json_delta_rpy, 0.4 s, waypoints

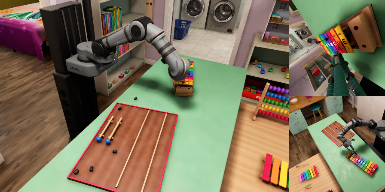R 579 130 85, -25 79 -56, 38 -46 -81, 16. Base. Camera 877 -885 665, -36 73 -58, 89 46 2

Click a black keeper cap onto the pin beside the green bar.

{"arm": {"position": {"x": 9.8, "y": 124.5, "z": 7.1}, "rotation": {"roll": 10.6, "pitch": 11.9, "yaw": -1.9}, "grip": 0.07}, "base": {"forward": 0.0, "left": -0.2, "turn_left": 0.0}}
